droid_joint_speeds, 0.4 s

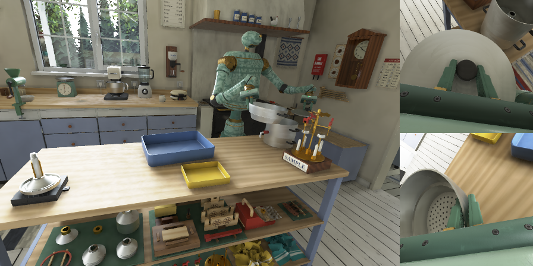R joints 15 29 -1 123 133 125 26, 464 -428 273, 53 -49 -69, -83 -46 -31, 9. L joints 35 39 -28 88 102 -76 155, 543 208 215, 35 -67 -66, -89 -46 -1, 35. Torso joints 437. Base. Camera 1191 -1419 529, -72 60 -35, 62 78 5

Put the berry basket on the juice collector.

[0.27, -0.09, -0.78, 0.22, -0.91, 0.88, -0.13, 1.00, 0.00, 0.00, 0.00, 0.01, 0.00, 0.00, 0.01, 0.77, -0.002, 0.000, 0.000, 0.000]
